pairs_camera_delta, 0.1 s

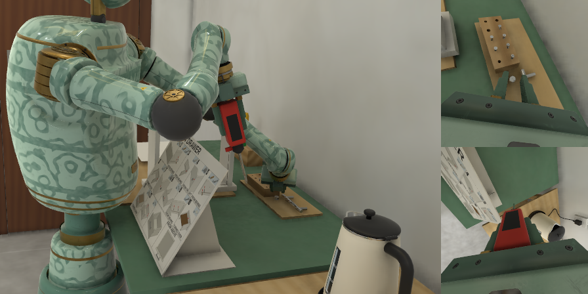R 29 -47 1176, 25 92 31, 95 -30 12, 42. L 193 140 1663, 6 48 87, 99 11 -13, 26. Base. Camera 644, 7 -96 -28

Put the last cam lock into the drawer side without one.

R: position x=+0 y=-1 z=+0 grip=-10 | L: position x=-1 y=+13 z=+9 rotation rx=+0.0 ry=+0.1 rz=-0.1 | base forward=+0 left=+0 turn_left=+0.0
